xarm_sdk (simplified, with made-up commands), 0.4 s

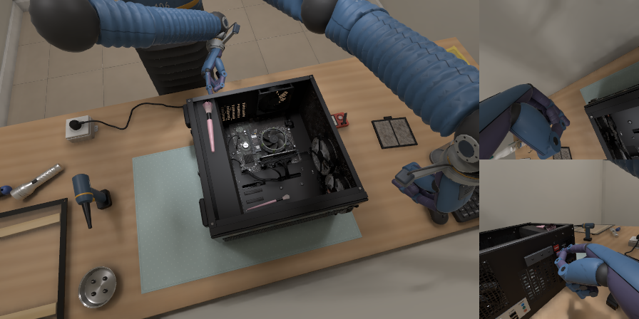R 505 169 131, 75 33 -58, 49 -86 14, 0, tips 35 90 106, 30 117 142, 5 31 67, -8 28 61. L 977 446 328, -45 1 -89, -83 -37 42, 0, tips 22 -47 90, 16 -42 142, 6 -35 81, -9 -31 71. Camera 1037 83 816, -37 9 -93, 24 97 0
right.set_servo_cartesian([505.0, 169.1, 130.9, 166.3, -53.6, 40.5])
right.set_gripper_position(0)
right.move_thumb(34.9, 90.3, 106.5)
right.move_index(30.0, 116.8, 142.1)
right.move_middle(5.4, 30.5, 67.3)
right.move_ring(-8.5, 28.3, 61.0)
left.set_servo_cartesian([976.8, 445.7, 328.4, 154.8, 10.1, -70.8])
left.set_gripper_position(0)
left.move_thumb(21.8, -47.1, 90.4)
left.move_index(15.8, -42.0, 142.4)
left.move_middle(6.4, -34.7, 80.7)
left.move_ring(-9.0, -31.1, 70.6)

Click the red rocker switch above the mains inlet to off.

right.set_servo_cartesian([460.1, 150.1, 173.3, 166.7, -53.3, 41.0])
right.move_thumb(35.0, 89.9, 107.0)
right.move_index(29.4, 118.8, 142.2)
right.move_middle(5.4, 30.5, 67.1)
right.move_ring(-8.4, 28.3, 61.0)
left.set_servo_cartesian([976.6, 445.7, 328.2, 154.8, 10.1, -70.8])
left.move_thumb(21.8, -47.0, 90.4)
left.move_index(15.8, -42.4, 142.6)
left.move_middle(6.3, -34.7, 80.6)
left.move_ring(-9.0, -31.1, 70.5)
